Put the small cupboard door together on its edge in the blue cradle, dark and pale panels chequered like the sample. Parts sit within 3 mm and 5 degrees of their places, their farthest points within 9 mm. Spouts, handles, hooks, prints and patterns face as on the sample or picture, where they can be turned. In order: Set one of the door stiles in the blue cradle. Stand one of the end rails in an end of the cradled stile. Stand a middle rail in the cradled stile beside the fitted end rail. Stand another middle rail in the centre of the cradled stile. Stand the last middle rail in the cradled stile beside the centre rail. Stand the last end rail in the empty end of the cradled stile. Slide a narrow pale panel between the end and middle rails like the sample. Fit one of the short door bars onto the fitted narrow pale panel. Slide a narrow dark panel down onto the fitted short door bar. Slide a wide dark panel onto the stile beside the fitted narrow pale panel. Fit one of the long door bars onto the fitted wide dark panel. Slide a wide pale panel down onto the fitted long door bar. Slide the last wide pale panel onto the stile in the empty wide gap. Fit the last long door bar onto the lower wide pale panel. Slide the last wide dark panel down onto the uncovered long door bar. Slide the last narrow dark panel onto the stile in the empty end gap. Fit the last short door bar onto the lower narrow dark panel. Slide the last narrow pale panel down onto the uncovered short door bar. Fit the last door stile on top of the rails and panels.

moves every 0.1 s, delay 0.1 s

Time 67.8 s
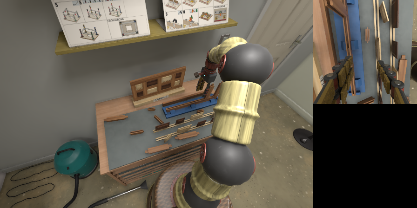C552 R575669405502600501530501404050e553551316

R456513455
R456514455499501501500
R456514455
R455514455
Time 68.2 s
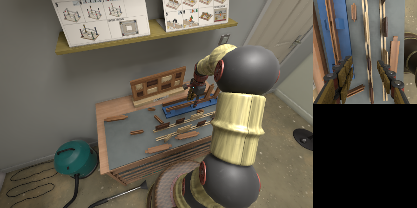C552 R557676386502600501529500404050e546545303

R455514455500501501500
R455515455
R456515455
R456516455499501501500
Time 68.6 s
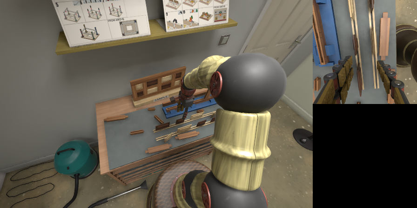C552 R539682368502600501528501404050e540542292

R457517456
R457519457
R458522458
R459526459499501501500
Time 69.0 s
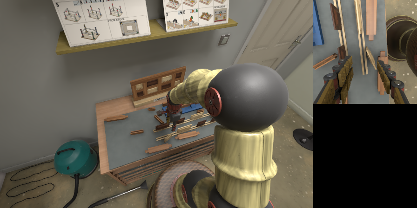C552 R522690350502600501527500404050e535541284

R462530462
R467535466499501502500
R472537471
R479534479500501502500
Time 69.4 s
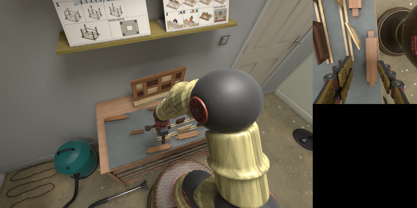C552 R507704335502600500526499403050e530544285

R485529485
R492521491
R496514496
R499506499
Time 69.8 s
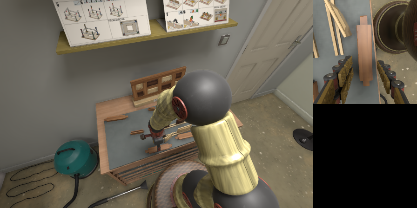C552 R502715329502600500525500403050e523550291

hold
hold
hold
hold
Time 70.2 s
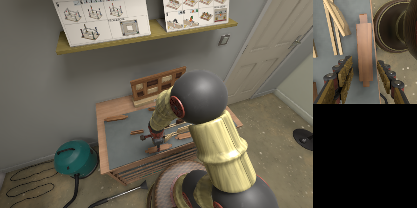C552 R501716329501600500525500403050e522551293

R502499500e501503499
R503500501
hold
hold
hold
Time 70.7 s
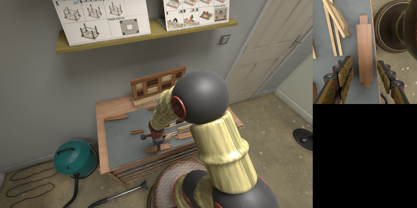C552 R502715330501600500525500403050e522551292

R501502499
R501507499
R501513499
R501517500
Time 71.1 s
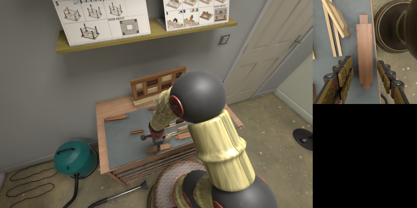C552 R502718330501600500525500403050e522552294

R501519500
R502519499
R501514499
R501509499
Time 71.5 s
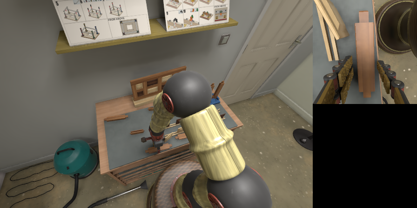C552 R502726329501600500525499403050e518557299

R501504500
hold
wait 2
R501498499500500500460
R501498499500500500460
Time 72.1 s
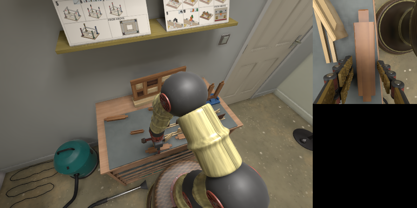C552 R502728329501600500525500403050e517559302

R501499499500500500460
hold
R501499500500500500460
R501498500500500501460
R501498500500500501464
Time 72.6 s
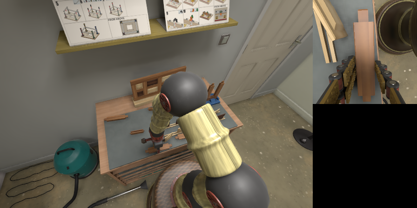C552 R502728329501600500525500403036e517559302

hold
hold
hold
R501498499
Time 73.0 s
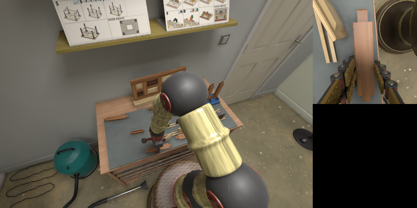C552 R502728330501600500525500403035e517559302

R501496499
R501491499499501500500
R502485500498503499500
R503477501496505499500
R503470501493508499500
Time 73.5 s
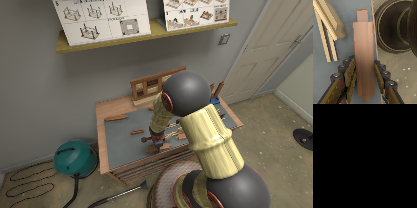C552 R502725329501600499523498403035e518557300

R505463502489512501500
R507457505486515503500
R510454509484517506500
R514455512484519508500
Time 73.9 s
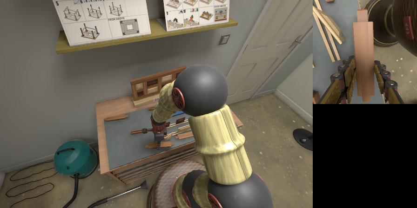C552 R504709331497598483505483402035e527548296

R518458516485519512500
R521461520488519515500
R525466524490519516500
R528471527493519518500
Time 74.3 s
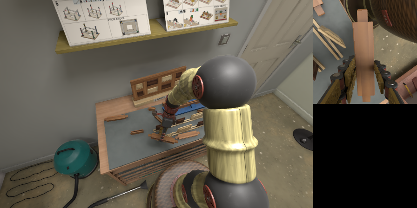C552 R509694337476592469486465407035e535546297

R530477530496518519500
R532482532500518519500
R533487533502519519500
R534490534505519519500
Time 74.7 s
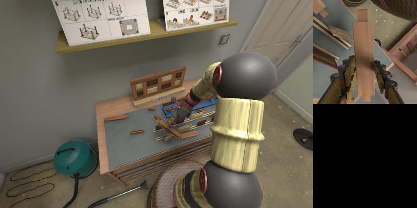C552 R521684349445580474474454415035e547548302

R534494535508519517500
R533496535510519516500
R533498535512519515500
R533499536514519513500
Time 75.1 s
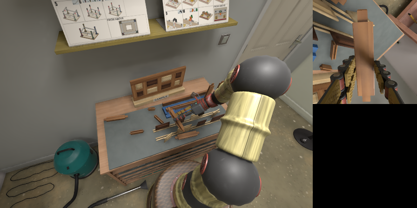C552 R534681364423564498464454419035e561554308

R533500536515520511500
R533500536516520510500
R533500536517521508500
R533501537517521506500
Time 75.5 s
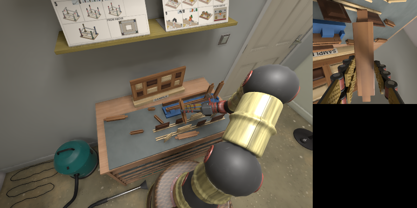C552 R548681380417546532449463422035e573562310

R533501537517521505500
R532503537517521503500
R531504538518522501500
R529506539518522500500
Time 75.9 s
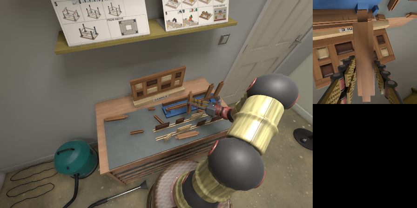C552 R562682396428528563431476432035e581571313

R526507539517521499500
R522510538515521497500
R516511533513519497500
R510511526511516497500
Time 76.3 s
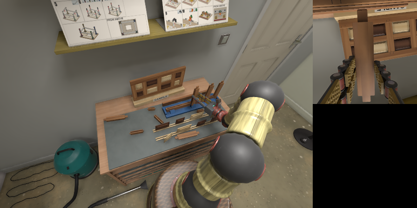C552 R574686412451511586413491451035e583582319

R506509519508512497500
R502507512504508498500
R499504506502504499500
hold
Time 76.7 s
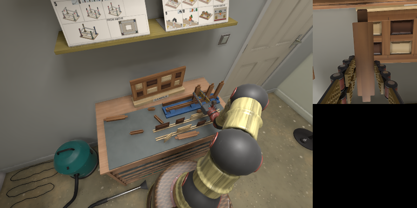C552 R578691421468502595405500468035e580592325

hold
hold
hold
hold
R497498499
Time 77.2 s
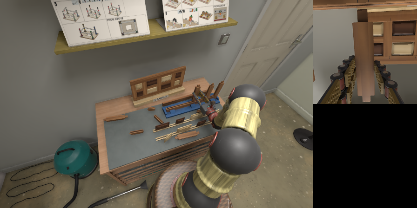C552 R578691422468502595405500468035e580592325

R497497499
hold
hold
hold
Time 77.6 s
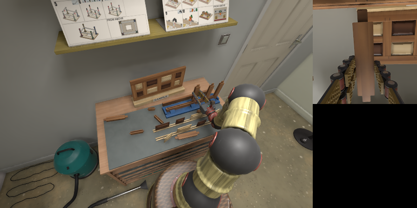C552 R577691422468502595405500468035e580591325

R499501498
R499503498
R499505498
R500505499
R500508498500501501500
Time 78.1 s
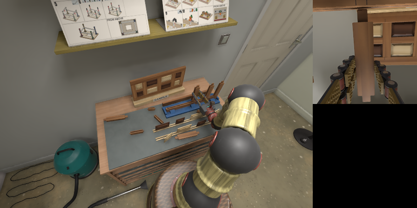C552 R577693422468502595405500468035e580593326

R499509498499501500500
Re496509495
R498507498
hold
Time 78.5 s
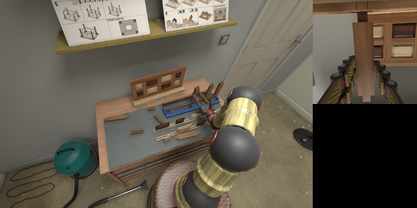C552 R577694423469501595405500469035e580595327

hold
R497511496496500500500
R496514495495500499500
R496516494495500499500
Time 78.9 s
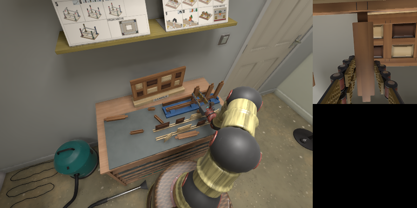C552 R577695423469501595405500469035e580596327

R496519494
R497523495
R497523495
R497520495
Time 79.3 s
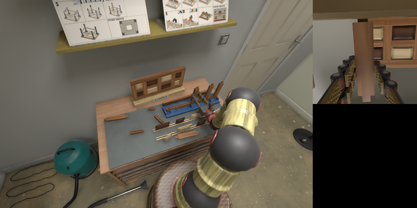C552 R577696424469501595405501469035e581598329

hold
R497514495
hold
hold
R497515495
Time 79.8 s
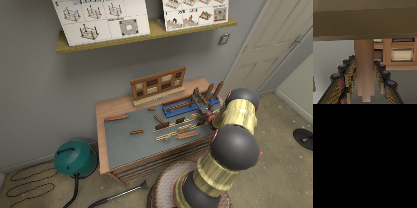C552 R577698424469501595405500469035e581599329

R498517495
hold
hold
hold
R498507496497500500515
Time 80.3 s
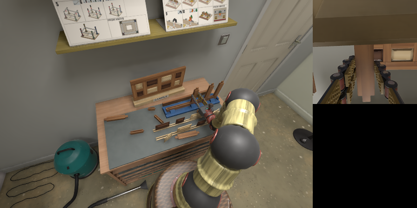C552 R578698424469501595405500469035e581599329

R499500498499500500500
R499498498500500500500
hold
hold
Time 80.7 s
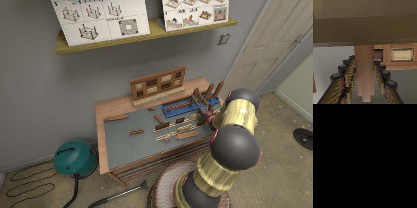C552 R577698422469501595405500469036e581599327

hold
hold
hold
hold
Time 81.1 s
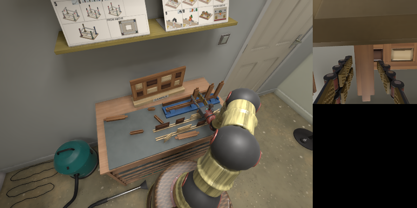C552 R577698422469501595405500469050e581599327

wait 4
R500498498
hold
hold
hold
R501499495500500499500
R503499490500499498500
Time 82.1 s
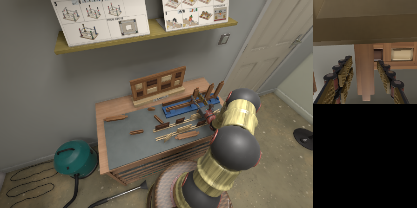C552 R577698422469501595405500469050e581599327

R504498483500496495500
R504498478500492491500
R504498474500487485500
R503498472500482480500
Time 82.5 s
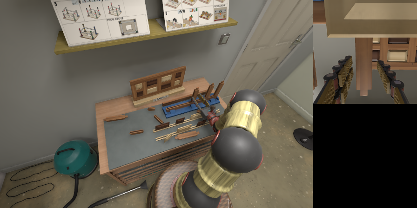C552 R579699414462504592408508462050e586596322

R501498472502477475500
R499499474504474472500
R497498476506472471500
R495497476507470470500
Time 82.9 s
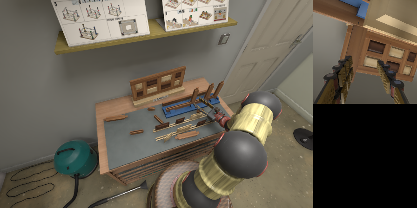C552 R579698405441517579428535440050e590592317

R495497475509469471500
R495497475511469472500
R494497476512469474500
R494497477513468475500
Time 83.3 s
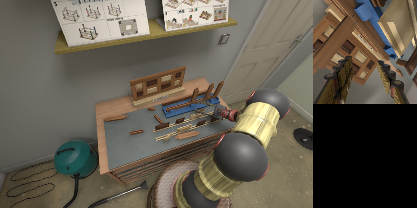C552 R577698396424536554478564426050e590586315

R494497476514467476500
R495497476514467477500
R494497477515467478500
R494497477515466480500
